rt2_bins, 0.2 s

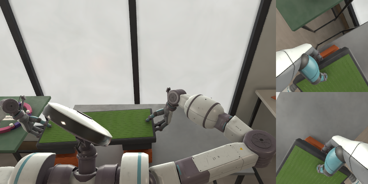R 585 -255 216, -7 89 -46, 3 -46 -89, 39, tips 22 30 153, 30 89 155, 5 90 155. L 544 375 214, 6 -89 -46, 3 -46 89, 40, tips 22 -29 153, 31 -88 155, 7 -89 155. Base. Camera -309 -233 1065, 82 4 -57, 3 -100 -4

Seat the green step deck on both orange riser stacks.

0 128 128 127 128 128 128 202 128 128 128 128 128 128 128 127 127 128 128 127 128 128 128 201 128 128 128 128 128 128 128 128 128 128 128 128
